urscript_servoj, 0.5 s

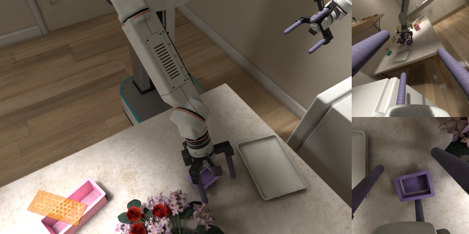R joints 117 17 14 74 -24 -22 -20, 818 -286 33, 46 7 -89, 56 -79 23, 116. L joints 129 61 16 96 54 -80 52, 585 262 205, 16 -98 -7, -93 -13 -34, 116. Torso joints 668. Camera 1027 -548 769, -51 32 -80, 52 85 1
servoj([2.0372, 0.3045, 0.2374, 1.2896, -0.4266, -0.3854, -0.3550]) # right
rq_move(0) # right
servoj([2.2570, 1.0644, 0.2741, 1.6787, 0.9509, -1.3876, 0.9100]) # left
rq_move(0) # left
set_torso([0.668])

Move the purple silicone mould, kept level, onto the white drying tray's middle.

servoj([2.0376, 0.3034, 0.2380, 1.2861, -0.4244, -0.3928, -0.3536]) # right
rq_move(40) # right
